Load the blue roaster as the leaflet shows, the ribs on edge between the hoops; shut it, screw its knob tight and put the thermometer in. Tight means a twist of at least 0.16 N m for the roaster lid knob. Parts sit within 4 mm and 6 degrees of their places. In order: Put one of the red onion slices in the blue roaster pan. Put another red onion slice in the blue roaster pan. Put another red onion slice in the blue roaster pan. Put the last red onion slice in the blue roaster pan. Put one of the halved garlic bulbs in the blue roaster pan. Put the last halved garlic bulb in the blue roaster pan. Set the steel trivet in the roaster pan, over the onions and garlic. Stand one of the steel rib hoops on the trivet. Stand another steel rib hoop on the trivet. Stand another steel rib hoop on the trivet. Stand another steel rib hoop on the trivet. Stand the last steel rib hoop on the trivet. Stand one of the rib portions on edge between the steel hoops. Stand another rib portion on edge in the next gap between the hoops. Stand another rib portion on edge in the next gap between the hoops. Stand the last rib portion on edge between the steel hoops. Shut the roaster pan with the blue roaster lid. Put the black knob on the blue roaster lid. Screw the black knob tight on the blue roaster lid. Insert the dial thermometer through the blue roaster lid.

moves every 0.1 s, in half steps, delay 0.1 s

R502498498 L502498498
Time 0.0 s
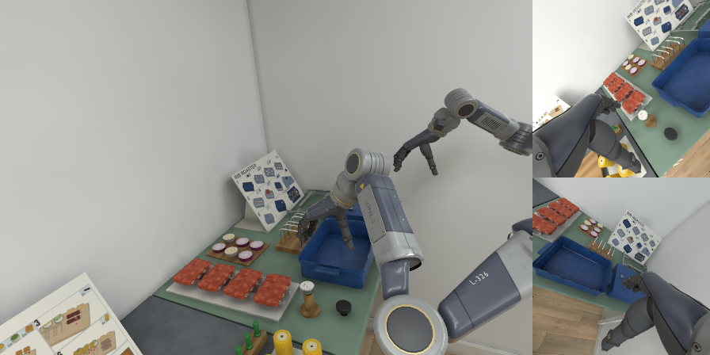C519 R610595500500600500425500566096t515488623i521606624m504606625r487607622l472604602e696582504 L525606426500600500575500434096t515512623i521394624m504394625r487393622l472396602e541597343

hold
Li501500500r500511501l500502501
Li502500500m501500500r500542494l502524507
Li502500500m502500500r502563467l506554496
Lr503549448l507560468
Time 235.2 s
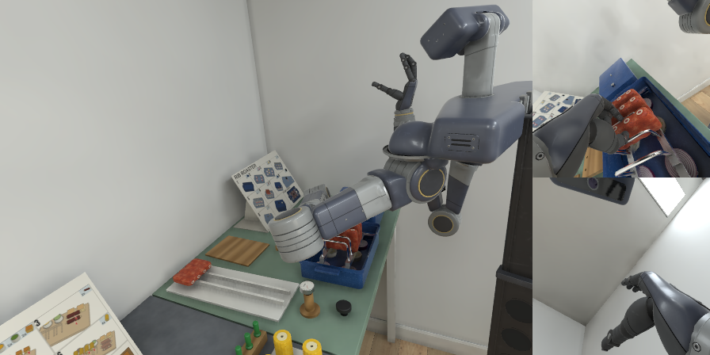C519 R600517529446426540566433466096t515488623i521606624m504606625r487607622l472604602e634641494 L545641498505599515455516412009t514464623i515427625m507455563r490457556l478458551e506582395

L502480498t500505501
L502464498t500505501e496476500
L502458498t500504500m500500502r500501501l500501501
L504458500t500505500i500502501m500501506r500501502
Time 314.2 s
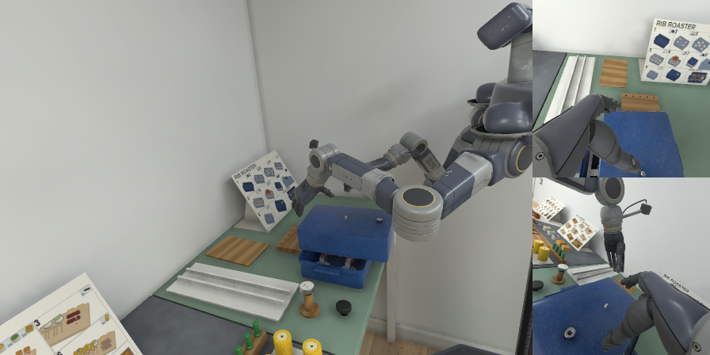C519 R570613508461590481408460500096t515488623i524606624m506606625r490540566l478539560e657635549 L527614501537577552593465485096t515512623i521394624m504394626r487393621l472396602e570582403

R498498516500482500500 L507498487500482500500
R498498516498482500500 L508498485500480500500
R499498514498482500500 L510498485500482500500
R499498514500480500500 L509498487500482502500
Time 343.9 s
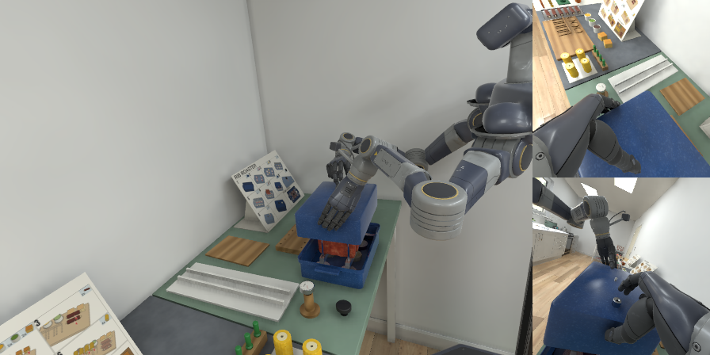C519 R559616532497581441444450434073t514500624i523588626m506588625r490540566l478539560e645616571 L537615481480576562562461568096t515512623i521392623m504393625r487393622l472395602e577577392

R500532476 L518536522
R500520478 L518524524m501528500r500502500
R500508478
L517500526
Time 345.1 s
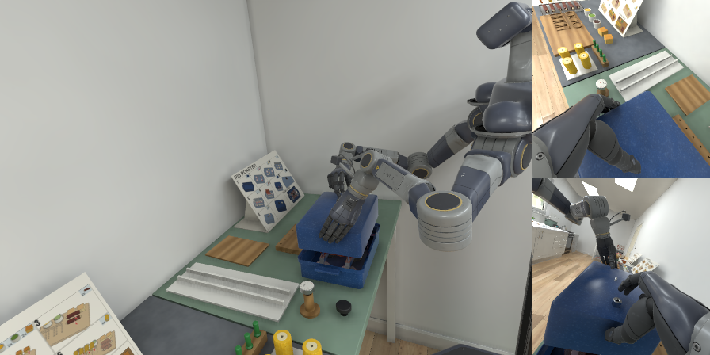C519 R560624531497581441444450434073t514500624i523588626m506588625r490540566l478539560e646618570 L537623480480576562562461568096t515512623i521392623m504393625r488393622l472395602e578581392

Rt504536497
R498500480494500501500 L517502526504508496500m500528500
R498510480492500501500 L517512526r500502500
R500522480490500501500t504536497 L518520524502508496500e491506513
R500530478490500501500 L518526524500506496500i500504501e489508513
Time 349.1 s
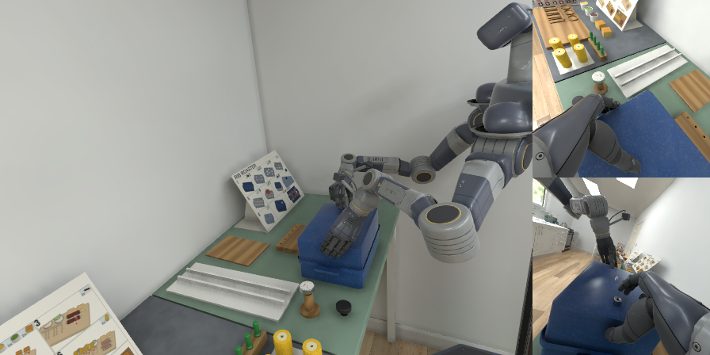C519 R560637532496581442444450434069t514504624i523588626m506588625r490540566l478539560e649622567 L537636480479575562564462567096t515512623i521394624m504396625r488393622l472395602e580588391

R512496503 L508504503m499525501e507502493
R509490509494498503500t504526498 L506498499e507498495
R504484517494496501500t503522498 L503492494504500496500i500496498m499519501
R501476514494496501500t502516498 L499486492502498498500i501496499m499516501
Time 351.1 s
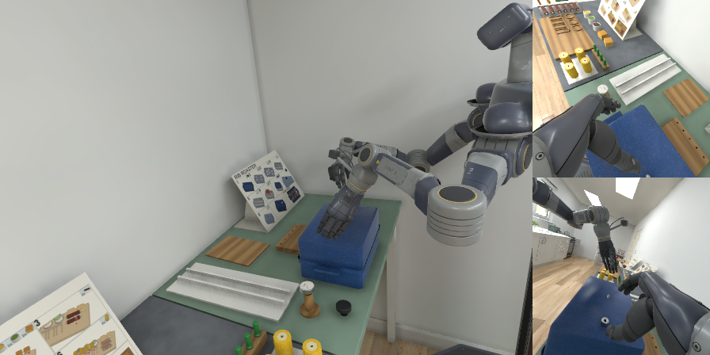C519 R562618536497579438446447435067t515506624i523588626m506588625r490540566l478539560e646616573 L535617477481575563563460567096t515512623i521394624m504394626r488393622l472395602e580576388

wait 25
Lr500501500
Li501500500m501499500r500520501l501508504
Li502500500m502499500r501552487l504537506
Li502500500r502562457l507561486
Li502499500r502540448l506552460
Lr501512463l502525454
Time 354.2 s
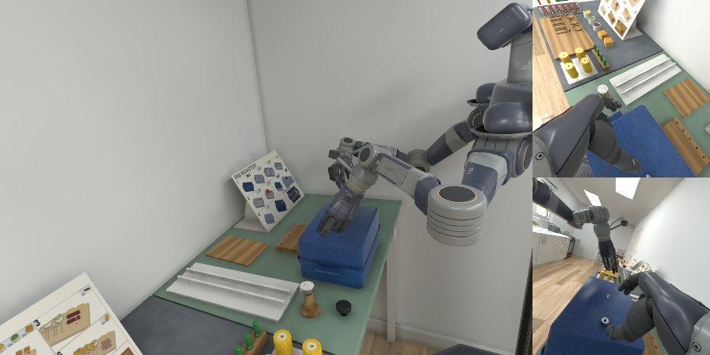C519 R562618536497579438446447435067t515506624i523588626m506588625r490540566l478539560e646616573 L535617477481575563563460567096t515512623i523396625m506394626r489456593l477449599e580576388

Lr501501488l500504474
Lr500500498l501500493
Lr500500498l501500498
Lr500500498
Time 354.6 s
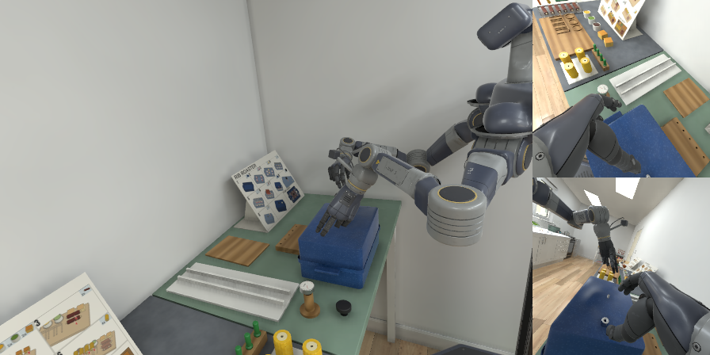C519 R562618536497579438446447435067t515506624i523588626m506588625r490540566l478539560e646616573 L535617477481575563563460567096t515512623i524394624m506393626r490460568l479462561e580576388

Lr500500498
R500498500500502500500 L502500498t500489502i500508501m501505499r500500498l500499498
R492494497502508504500 L501506490494504499500t500482502i500515501m501512499
R483488492501514506500 L502510480488510501500t500484501i500514500
R473482489501522508500 L501516468482514500500t500495500i500509500m500513500
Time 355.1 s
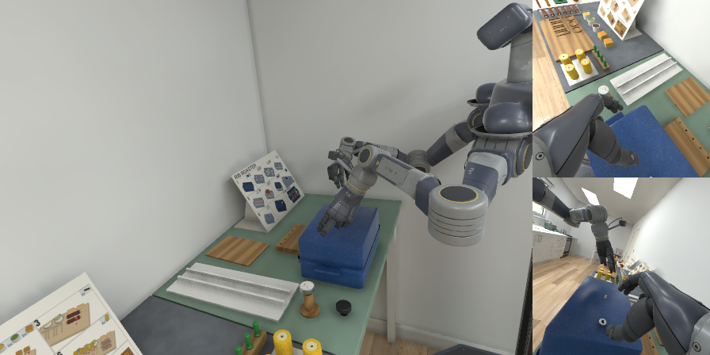C519 R559617536492579439444446437067t515506624i523588626m506588625r490540566l478539560e646617572 L535619474483578560565463566076t515497625i524408625m507404625r490460566l479461559e581576387

R465478486503528512500 L500520460478518500500t500497500i500504500m500506500
R463474486502532516500 L501524456476522500500m500505500e516478484
R463468488500534518500 L501528452474522501500t500494500i500502500m500500501
R465464492498534518500 L501528452472522501500t501490500i500504500m500502500r500499498l500500498
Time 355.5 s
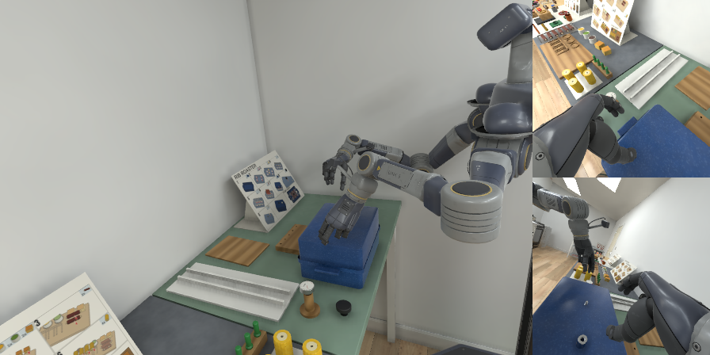C519 R549611533470578445437440451067t515506624i523588626m506588625r490540566l478539560e648621569 L535625464491588547575475561067t515493624i524413625m506411625r490460566l479461559e585572382

R470460499498532518500 L501528452472524499500t500501500i500501500m500502500r500499500l501500500
R476456503496532520500 L499528452472524499500t500504500i500499500l500500501
R479452506496532522500 L501528452472524501500r500500501e511478491
R487448511496530524500 L503528452472524501500e509474495
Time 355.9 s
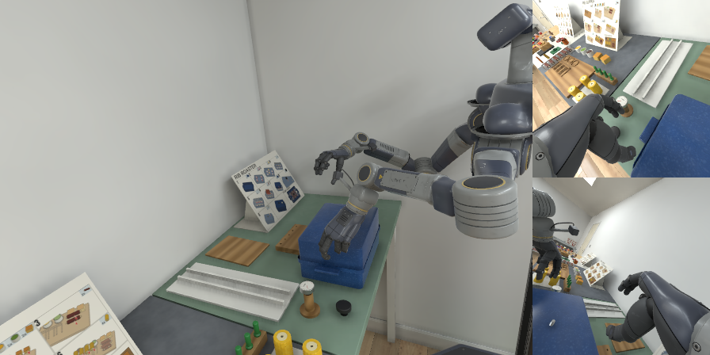C519 R542601534446570454436430468067t515506624i523588626m506588625r490540566l478539560e650624566 L535632452499596528586487550065t515493625i524413625m506413625r490459566l479461560e589568379

R492444515493528525500 L503528454472522501500
R498444518493528525500 L502528458474520499500
R504442519493528525500 L500532462478518500500
R510440519491526525500 L501546470482514502500
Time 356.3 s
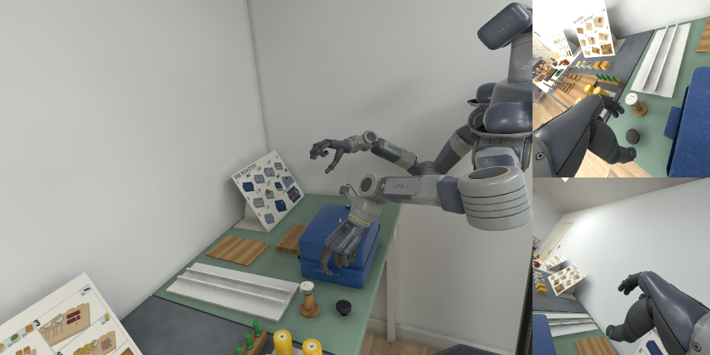C519 R540588538425556465446417485067t515506624i523588626m506588625r490540566l478539560e653628562 L534639442502600508593495537066t515494624i524413625m506413625r490459566l478461560e591565378

R518438522491526527500 L504556478486512503500e496522500
R524436525493524529500 L504558484492508503500e496524504
R530434525493524529500 L503552490496504504500
R536434526493524529500 L504542498498502502500
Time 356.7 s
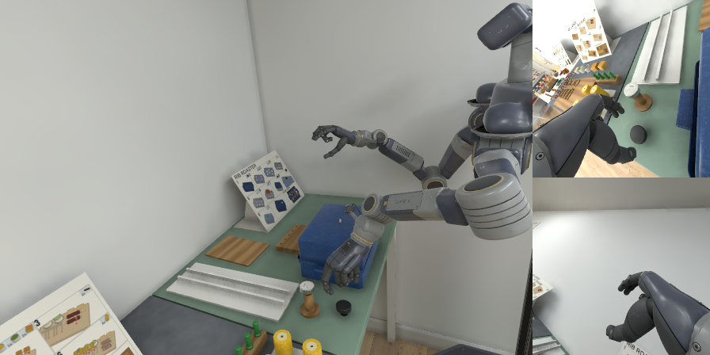C519 R543573544409536478463407499067t515506624i523588626m506588625r490540566l478539560e656632557 L534652437500600501595500531066t515494624i524413625m506413625r490459566l478461560e590571378

R540436524493522531500 L504530500
R546436523495520532500 L502514500
R554436522495520532500
R562438521495518532500
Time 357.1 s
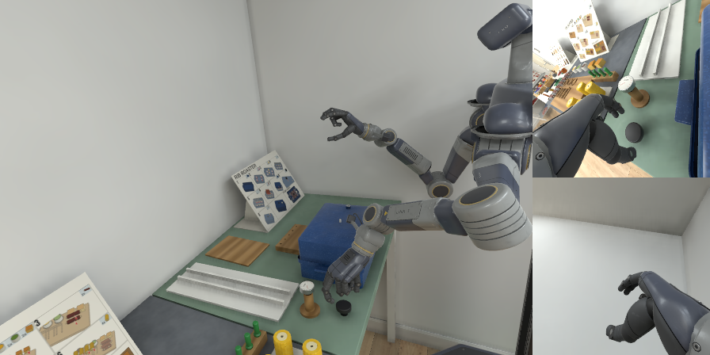C519 R553558549401512493487401508067t515506624i523588626m506588625r490540566l478539560e658636549 L534656437500600500595500530066t515494624i524413625m506413625r490459566l478461560e590574379

R566440519496518534500
R573438518496518534500
R577440516498516534500
R579444512500514536500
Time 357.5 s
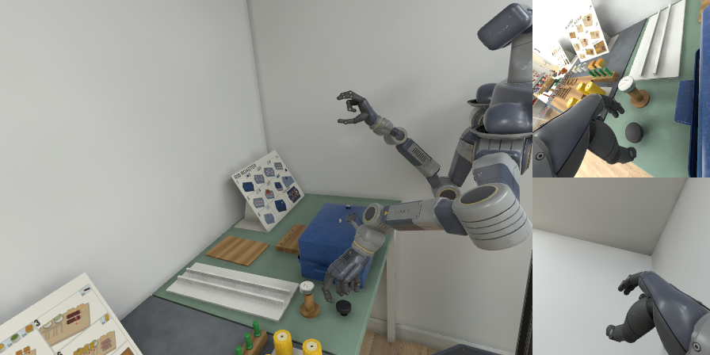C519 R568543553401487506514401510067t515506624i523588626m506588625r490540566l478539560e661638543 L534656437500600500595500530066t515494624i524413625m506413625r490459566l478461560e590574379

R584446509500514536500
R590450503502514534500
R593452498504514535500
R597456492504512535500
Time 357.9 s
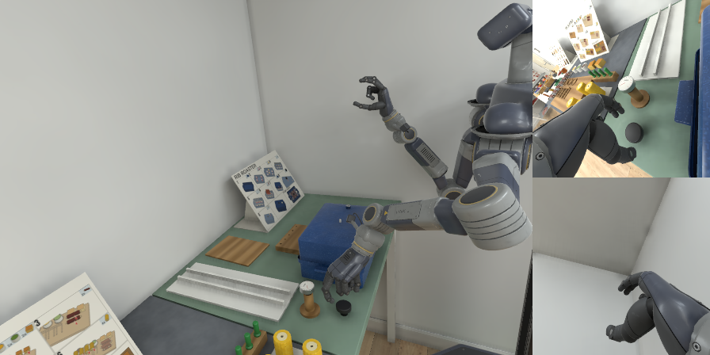C519 R588531554409461516540409505067t515506624i523588626m506588625r490540566l478539560e665640541 L534656437500600500595500530066t515494624i524413625m506413625r490459566l478461560e590574379

R598462488506512535500
R600464488508512535500
R596466486509510533500
R586468487509508529500
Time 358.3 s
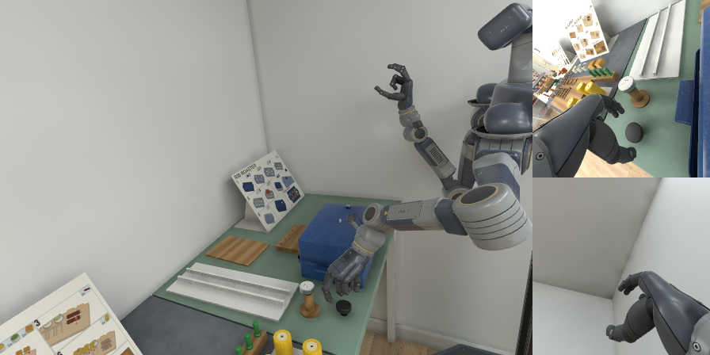C519 R610522551424438520563422495067t515506624i523588626m506588625r490540566l478539560e670641541 L534656437500600500595500530066t515494624i524413625m506413625r490459566l478461560e590574379

R573474490507508525500
R555480492504504519500
R537488496503502512500
R520494498501502508500
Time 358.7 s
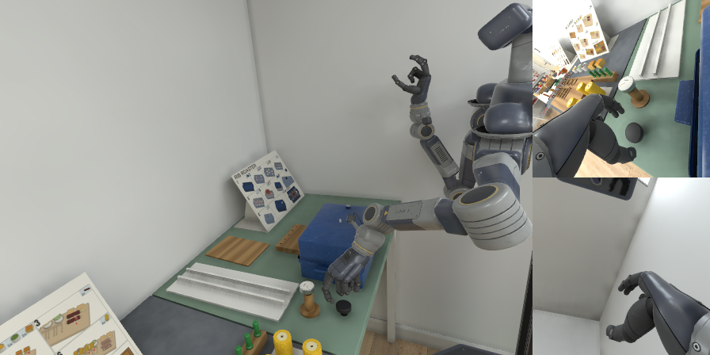C519 R622517549435427520573432489067t515506624i523588626m506588625r490540566l478539560e671642541 L534656437500600500595500530066t515494624i524413625m506413625r490459566l478461560e590574379

R506498501
hold
hold
L502514500
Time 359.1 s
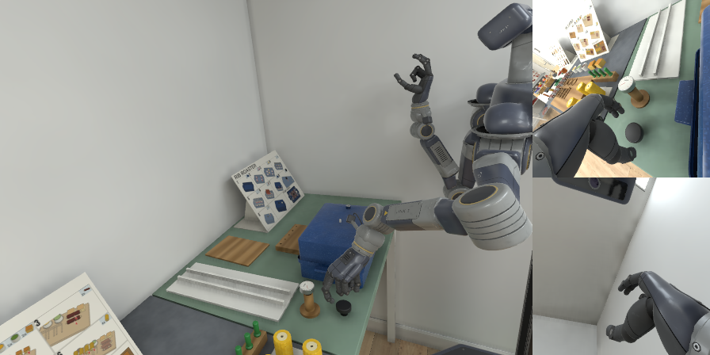C519 R623517549436426520574433489067t515506624i523588626m506588625r490540566l478539560e671641541 L534656437500600500595500531066t515494624i524413625m506413625r490459566l478461560e590574379

L502528500
L502536500500502500500e495522508
L502536500e493518509
L504532500
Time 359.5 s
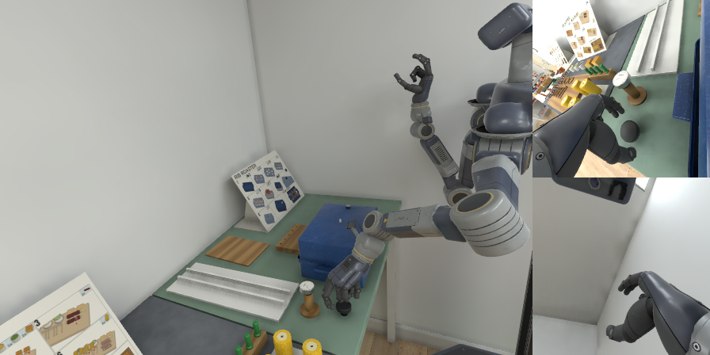C519 R623517549436426520574433489067t515506624i523588626m506588625r490540566l478539560e671641541 L534664437500600500596500530066t515494624i524413625m506413625r490459566l478461560e589579380

L504524500
L502512500498500502500
L502502500
hold
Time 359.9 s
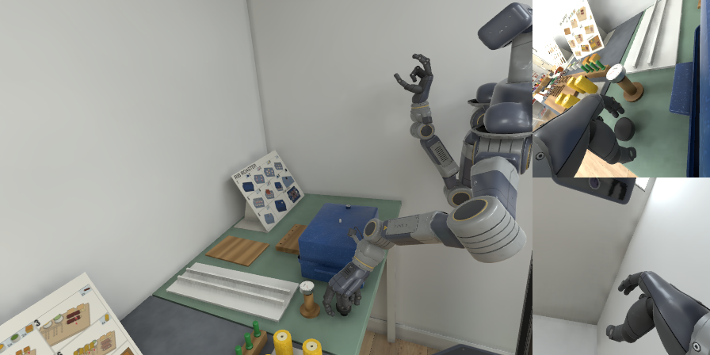C519 R623517549436426520573433489067t515506624i523588626m506588625r490540566l478539560e671641541 L534667437500600499596501530066t515494624i524413625m506413625r490459566l478461560e589581381

hold
Lt500496500i500504500m500504500
Lt500495500i500505500m500505500
Li500505500m500505500
Lt500496500i500505500m500505500
Lt500496500i500505500m500505500
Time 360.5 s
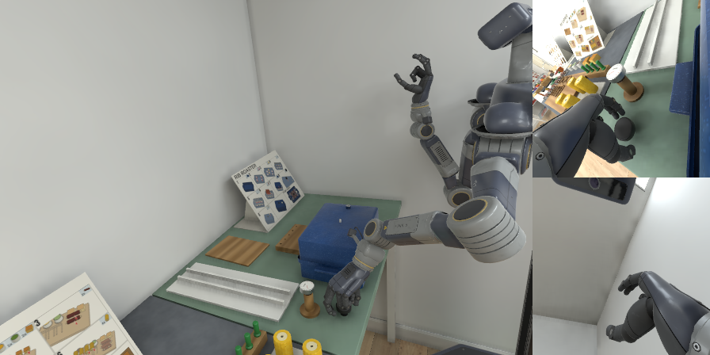C519 R623517549436426520574433489067t515506624i523588626m506588625r490540566l478539560e671641541 L534667437500600499596501530056t515489624i524418625m506418625r490459566l478461560e589581381

Lt500496500i500505500m500505500
Lt500496500i500505500m500505500
Lt500496500i500505500m500505500
Lt500496500i500505500m500505500
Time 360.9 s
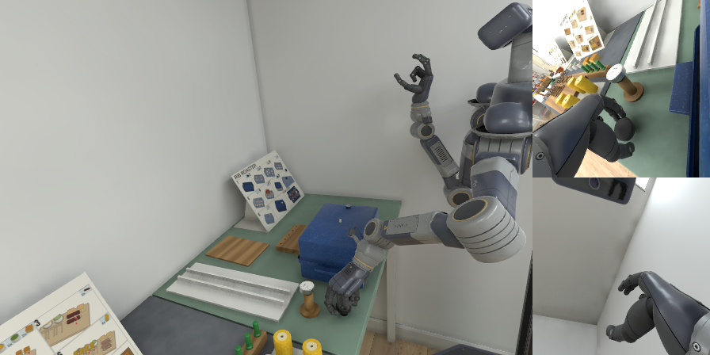C519 R623517549436426520574433489067t515506624i523588626m506588625r490540566l478539560e671641541 L534667437500600499596501530045t515484624i524425625m506424625r490459566l478461560e589581381

Lt500496500i500505500m500505500
Lt500496500i500505500m500505500
Lt500499500i500501500m500501500
Lt501491499i499503499m500503499r500500499l501500499
Lt501483497i499507499m500506498r500500497l501500497
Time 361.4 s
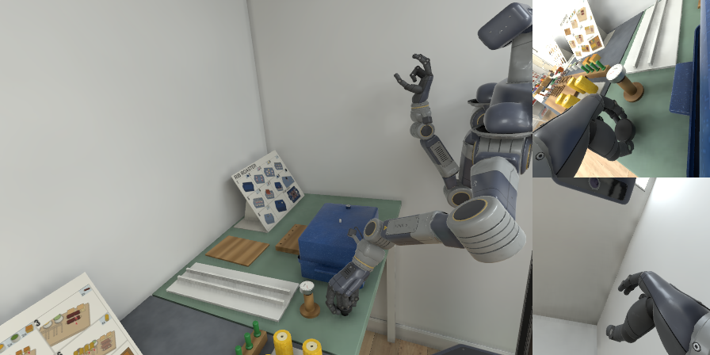C519 R623517549436426520574433489067t515506624i523588626m506588625r490540566l478539560e671641541 L534667437500600499596501530039t515483625i524429626m506429626r490459566l478461560e589581381

L504496502t502478495i499510498m500509497
L502480502r500500497l501500497
L502460500t501479495i499512497m499511496r500500497
L504448502r500500497l500500498e501464492
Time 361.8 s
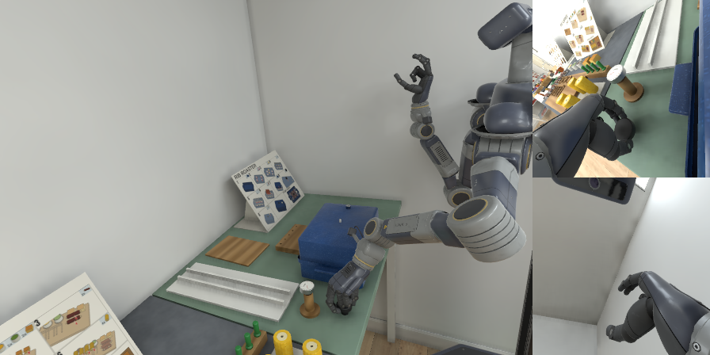C519 R623517549436426520573433489067t515506624i523588626m506588625r490540566l478539560e671641541 L534664437500600499596501530036t515480624i524429626m507429625r490460563l479461556e589579380

L504444504500502500500r500500497l500500498e498460496
L503440508e498458496
L505436513500502500500t502479495m500511497r500499497l500499498e498458498
L506430519500504500500e498456502
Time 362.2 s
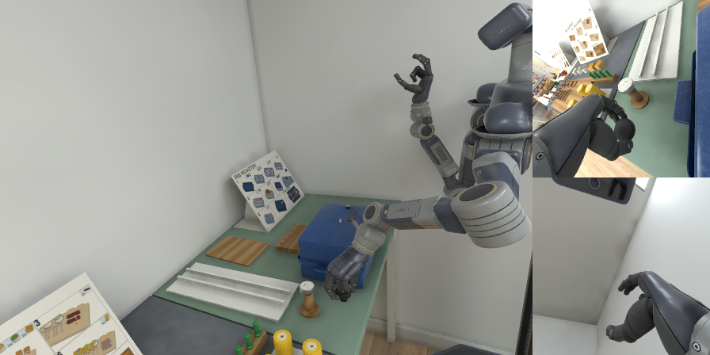C519 R623517549436426520574433489067t515506624i523588626m506588625r490540566l478539560e671641541 L535652439499600500596501528036t515480624i524429625m506430625r490460560l479460554e589570379

L507424525500506500500e495456506
L510426537500508500500r500499498l500499498e489456511
L513434552500512500500e480462520
L515446566500514498500e469474531
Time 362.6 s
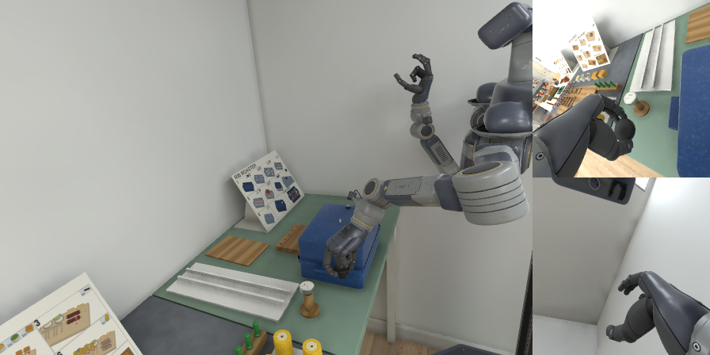C519 R623517549436426520574433489067t515506624i523588626m506588625r490540566l478539560e671641541 L536636445499600499597501523036t515480624i524429625m506430625r490458557l478459552e587560381

L518458576500516498500r499499499e462484536
L519464586500520500500e455486548
L520462595500522500500e450488559
L522462599500520500500e449488563
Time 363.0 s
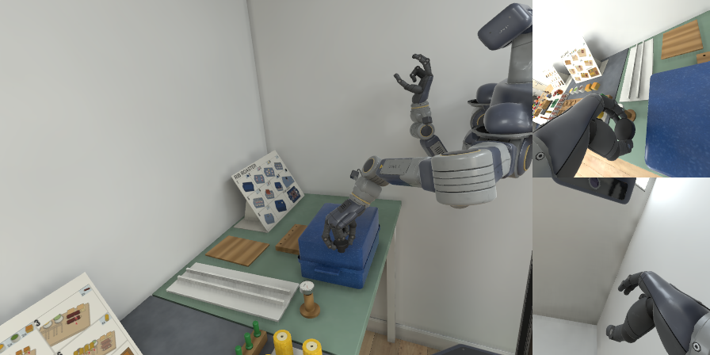C519 R623517549436426520573433489067t515506624i523588626m506588625r490540566l478539560e671641541 L540627463500600499600500509036t515480624i524429625m506430625r490458556l478459551e577557392

L522464599502520500500e455484570
L522464599502522500500e459492570
L522462597500522500500e459518570
L521466591500520500500e463524569
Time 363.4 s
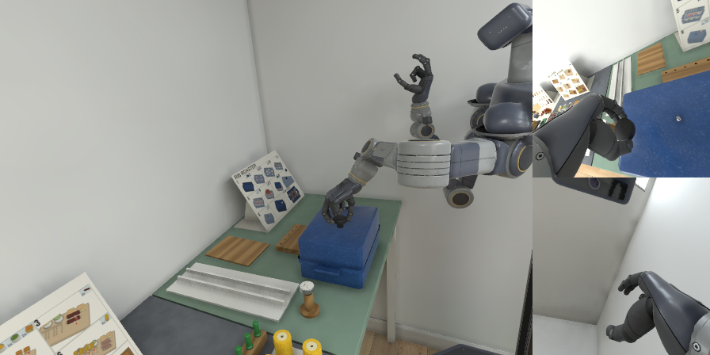C519 R623517550436426520574433489067t515506624i523588626m506588625r490540566l478539560e671641541 L544618485500600500600500493036t515480624i524429625m506430625r490458556l478459551e567556407

L520472580500518500500e473504568
L517484566500516500500e482494556
L513498550502512500500
L507514527502506500500
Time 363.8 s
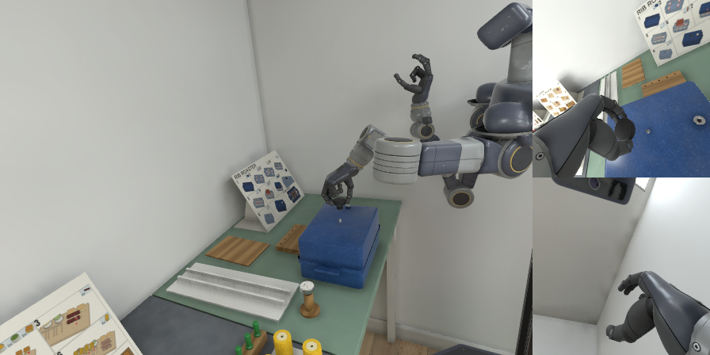C519 R623517550436426521574433489067t515506624i523588626m506588625r490540566l478539560e671641541 L548614502500600499598500480036t515480624i524429625m506430625r490458556l478459551e563557420

L503524508
L502518500
hold
hold
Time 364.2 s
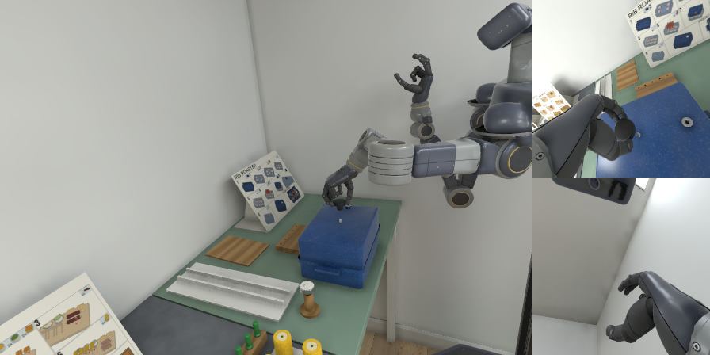C519 R623517549436426520574433489067t515506624i523588626m506588625r490540566l478539560e671641541 L548618504500600500598500479036t515480624i524429625m506430625r490458556l478459551e562559421

hold
L502510498
L502522498
L500528498
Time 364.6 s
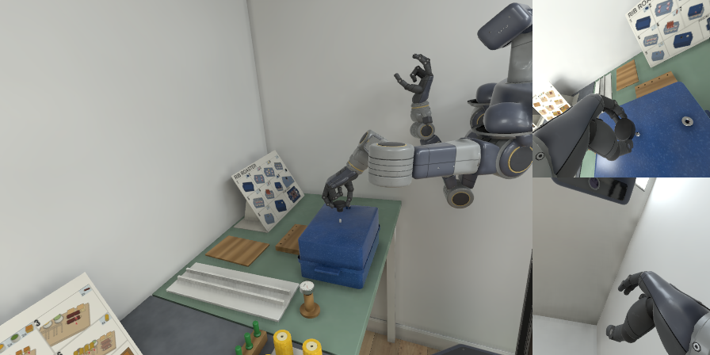C519 R623517550436426520574433489067t515506624i523588626m506588625r490540566l478539560e671641541 L548620504500600500598500479036t515480624i524429625m506430625r490458556l478459551e562561421

L500526500
L502520500
L504516500e499500506
Re504498504 L504512500e500500502
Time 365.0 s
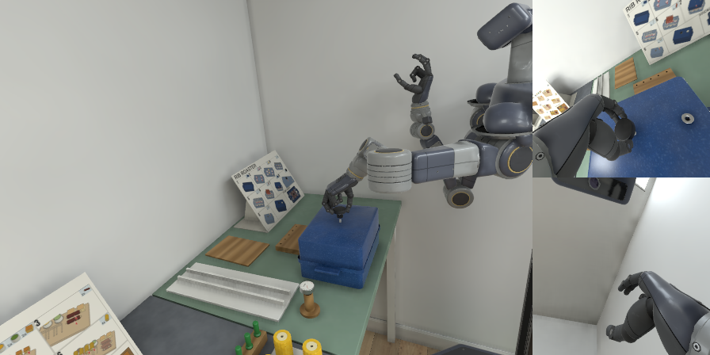C519 R623517550436426520574433489067t515506624i523588626m506588625r490540566l478539560e670642541 L548626504500600500598500479036t515480624i524429625m506430625r490458556l478459551e562563421

L502510498
L502510498
L502510498
hold
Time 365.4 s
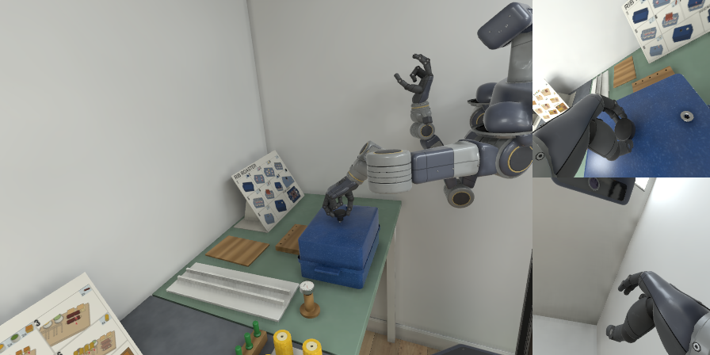C519 R623517550436426520574433489067t515506624i523588626m506588625r490540566l478539560e671641541 L548628504500600500598500479036t515480624i524429625m506430625r490458556l478459551e562564421

hold
hold
hold
hold
L502498500500508500500t503475494i498514497m500512496r500499500
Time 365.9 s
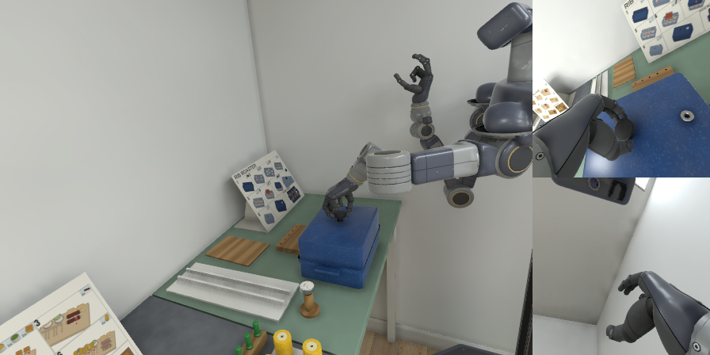C519 R623517550436426520574433489067t515506624i523588626m506588625r490540566l478539560e671641541 L548629504500600500598500479036t515480624i524429625m506430625r490458556l478459551e562564421

L502500500500522500500t504471492i497516496m500514495
L504500500500552500500e515496453
L504500500500580500500t503470491
L504500498500584498500e526482438
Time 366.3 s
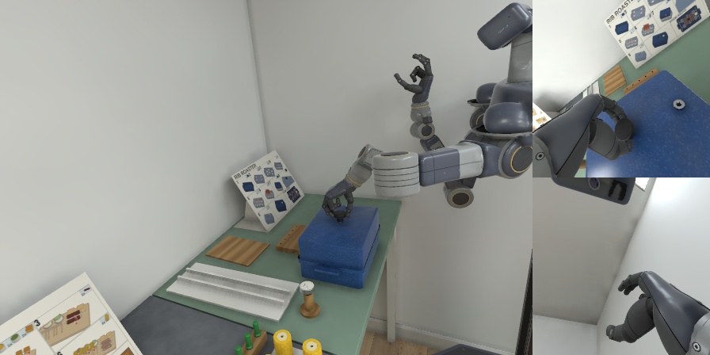C519 R623517550436426520574433489067t515506624i523588626m506588625r490540566l478539560e671641542 L548629504500600500583500444035t516480624i523429626m506430625r490457556l478459551e565564411

Re502498498 L504500498500576498500e520472458
L504500498500570500500
L504500498502566500500t501471491
L504500498502564498500
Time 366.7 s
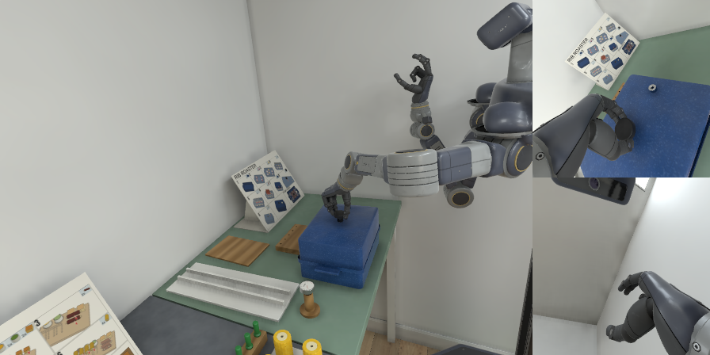C519 R623517550436426521574433489067t515506624i523588626m506588625r490540566l478539560e671641541 L548629504500600500541500409035t517480624i523429626m506430625r490457556l478459551e568562404

L504500498500566498500e498540502
L502500498500570500500
L502500498500572500500e490550521
L502500498498578500500
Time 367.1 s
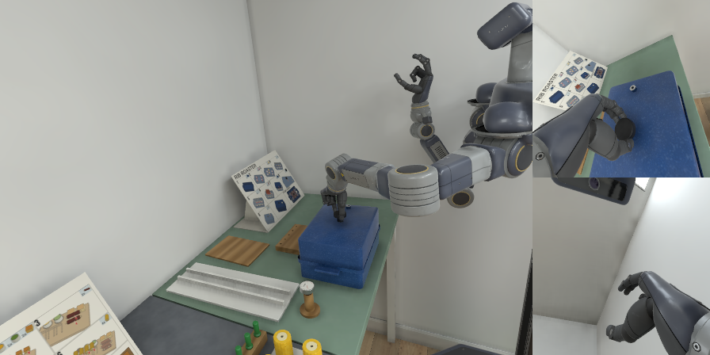C519 R623517550436426520574433489067t515506624i523588626m506588625r490540566l478539560e672641541 L548629505500600501490501401035t517480624i523429626m506430625r490457556l478459551e567572406

L502500498498590500500t500471491m499515494
L502500498500596500500e472518580
L502500498500598500500
L502500498500598502500
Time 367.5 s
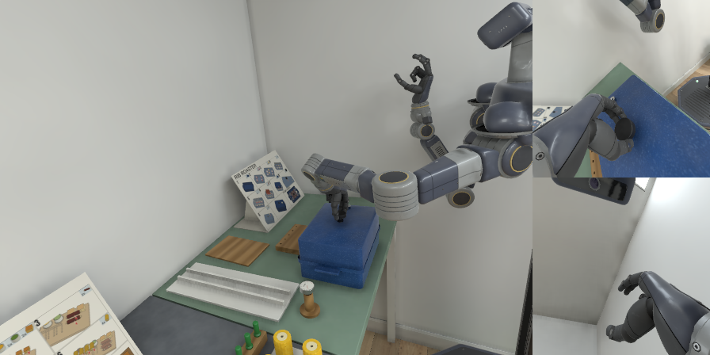C519 R623517550436426520573433489067t515506624i523588626m506588625r490540566l478539560e671641541 L548629504501600501427501431035t516480624i523429626m505430625r490457556l478459551e562577422

L502500498500598502500e483488605
L500498498498576502500
L500498500498536502500t500472492
hold
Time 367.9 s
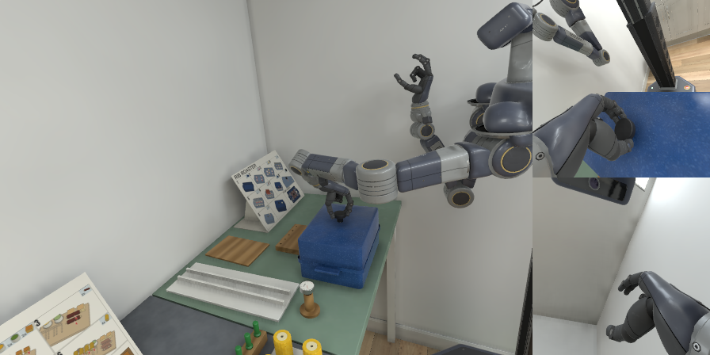C519 R623517550436426521574433489067t515506624i523588626m506588625r490540566l478539560e671641541 L548629504501600500402501478035t516480624i523429626m505430625r490457556l478459551e560575438

hold
hold
L502498498500498500500t500485497i500509498m500507498
L502500498500494500500t501500500i500500501m500501500
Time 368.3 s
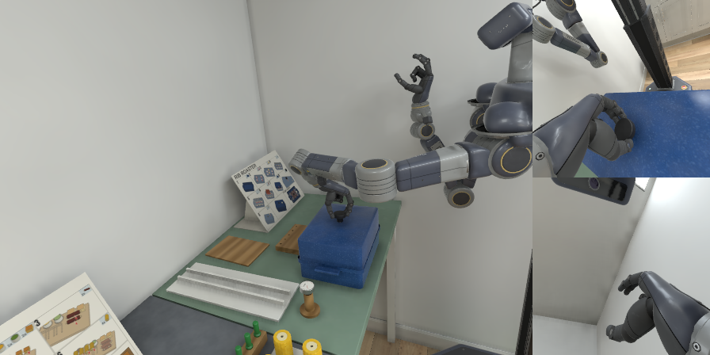C519 R623517550436426520574433489067t515506624i523588626m506588625r490540566l478539560e671641541 L548629504501600500403501478036t515480624i523429626m505430625r490457556l478459551e560575438

L500500498500490502500t500501500i500498500m500499500
L500500498500480502500t500502500i499497500m500497500
L502500498500448500500t500503500i499497500m500497500e506506446
L502500498500416500500t500507500i500493500m500493500r500501502l500501501
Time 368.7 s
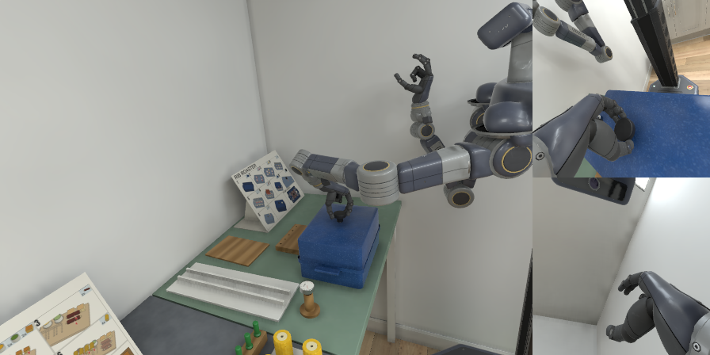C519 R623517550436426520574433489067t515506624i523588626m506588625r490540566l478539560e671641541 L548629504500600500410500457042t515483625i523425626m506426626r490457556l478459551e560576431

L502498498500404500500t500504500r500500504l501503503e520502402
L504496498502402500500i501497499r500501504l501502505
L504496500502402500500t500499500m501499500e527486418
L504498502502404500500r500503504
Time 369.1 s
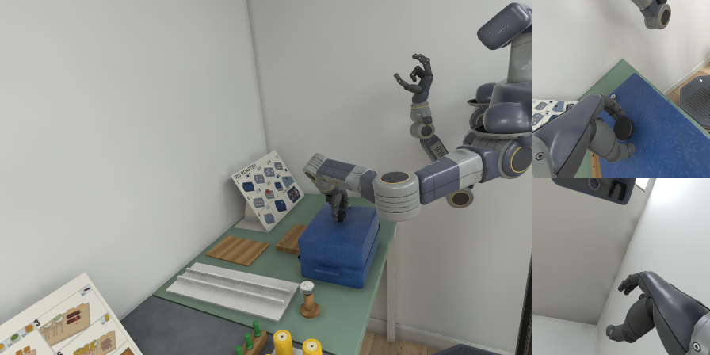C519 R623517549436426520574433489067t515506624i523588626m506588625r490540566l478539560e671641541 L547629504500600500463500407051t515487625i524421625m506420626r490458560l479461555e565575411

L504498502502414500500r500502504l500500502e519444452
L504498500502428500500r500501505e513422475
L504498500500434500500r500500502l500500502
L504500500500438500500r500500502e503436508
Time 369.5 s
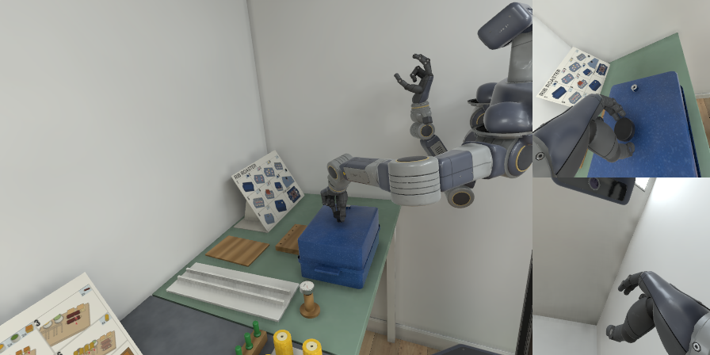C519 R623517549436426520574433489067t515506624i523588626m506588625r490540566l478539560e671641542 L548629504500600500521500402051t515486625i524421625m507420626r490460565l478461558e568559405

L504498500500442500500l501500502e499476508
L504498500500442500500e493512511
L504498500500436500500
L502498500500430500500
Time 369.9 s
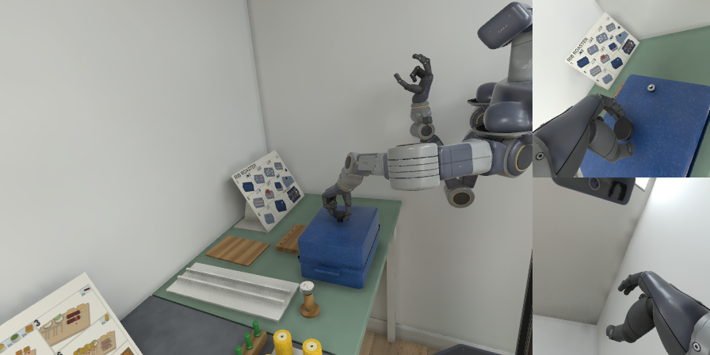C519 R623517549436426520574433489067t515506624i523588626m506588625r490540566l478539560e672641541 L548629504500600500563500422051t515486625i524421625m507420626r490460566l479461559e567558407

L500498502500424502500
L500498502500414502500e473510570
L502500502500404500500e472504594
L502500500500402500500
